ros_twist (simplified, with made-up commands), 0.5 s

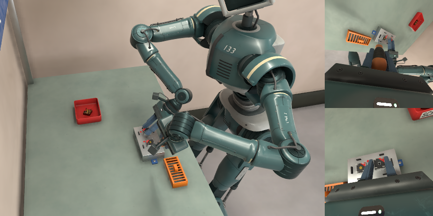R 402 -5 67, 71 -5 -71, -7 -100 0, 31. L 417 232 227, -3 -57 -82, 21 -81 55, 29. Base. Camera 726 953 1000, -29 -72 -63, -94 34 4

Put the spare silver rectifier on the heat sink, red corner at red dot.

right_twist: {linear: {x: -0.001, y: 0.000, z: -0.019}, angular: {x: 0.00, y: 0.00, z: 0.00}}
right_gripper: {position: 0.025}
left_twist: {linear: {x: 0.000, y: 0.000, z: 0.000}, angular: {x: 0.00, y: 0.00, z: 0.00}}
left_gripper: {position: 0.000}
cmd_vel: {linear: {x: 0.000, y: 0.000}, angular: {z: 0.000}}
